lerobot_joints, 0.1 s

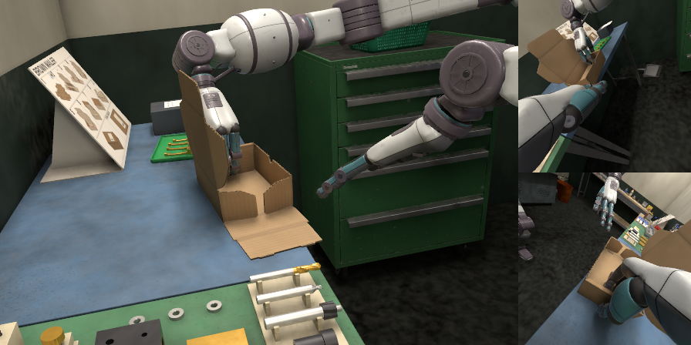R joints 106 25 -78 50 110 -82 -82, 887 -138 878, 1 -7 -100, -23 97 -7, 12, tips 21 46 153, 30 79 154, 6 79 153. L joints 93 65 -76 124 65 -56 20, 620 188 886, -3 3 -100, -75 66 4, 35, tips 73 -128 92, 37 -177 120, 6 -189 126. Torso joints 423. Base. Camera 882 823 1243, -6 -92 -38, -99 10 -9
{"right_j1.pos": 105.9, "right_j2.pos": 24.7, "right_j3.pos": -78.1, "right_j4.pos": 49.9, "right_j5.pos": 109.7, "right_j6.pos": -82.3, "right_j7.pos": -81.9, "right_grip.pos": 10, "right_thumb_x.pos": 21.5, "right_thumb_y.pos": 46.1, "right_thumb_z.pos": 152.8, "right_index_x.pos": 30.0, "right_index_y.pos": 78.7, "right_index_z.pos": 153.8, "right_middle_x.pos": 6.0, "right_middle_y.pos": 79.2, "right_middle_z.pos": 153.2, "left_j1.pos": 93.3, "left_j2.pos": 64.8, "left_j3.pos": -75.9, "left_j4.pos": 124.2, "left_j5.pos": 64.8, "left_j6.pos": -55.8, "left_j7.pos": 20.4, "left_grip.pos": 30, "left_thumb_x.pos": 72.5, "left_thumb_y.pos": -127.6, "left_thumb_z.pos": 91.7, "left_index_x.pos": 37.5, "left_index_y.pos": -177.2, "left_index_z.pos": 119.7, "left_middle_x.pos": 6.4, "left_middle_y.pos": -189.1, "left_middle_z.pos": 126.1, "t1.pos": 423.4, "forward.pos": 0.0, "left.pos": 0.0, "turn_left.pos": 0.0}

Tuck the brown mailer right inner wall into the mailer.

{"right_j1.pos": 105.9, "right_j2.pos": 24.6, "right_j3.pos": -78.1, "right_j4.pos": 49.8, "right_j5.pos": 109.7, "right_j6.pos": -82.3, "right_j7.pos": -82.0, "right_grip.pos": 32, "right_thumb_x.pos": 21.5, "right_thumb_y.pos": 29.2, "right_thumb_z.pos": 152.8, "right_index_x.pos": 30.0, "right_index_y.pos": 89.9, "right_index_z.pos": 154.8, "right_middle_x.pos": 6.0, "right_middle_y.pos": 90.0, "right_middle_z.pos": 154.2, "left_j1.pos": 90.6, "left_j2.pos": 65.1, "left_j3.pos": -76.1, "left_j4.pos": 123.9, "left_j5.pos": 61.4, "left_j6.pos": -51.3, "left_j7.pos": 21.1, "left_grip.pos": 29, "left_thumb_x.pos": 72.3, "left_thumb_y.pos": -127.7, "left_thumb_z.pos": 91.8, "left_index_x.pos": 37.5, "left_index_y.pos": -177.2, "left_index_z.pos": 119.7, "left_middle_x.pos": 6.5, "left_middle_y.pos": -189.1, "left_middle_z.pos": 126.1, "t1.pos": 423.4, "forward.pos": 0.0, "left.pos": 0.0, "turn_left.pos": 0.0}
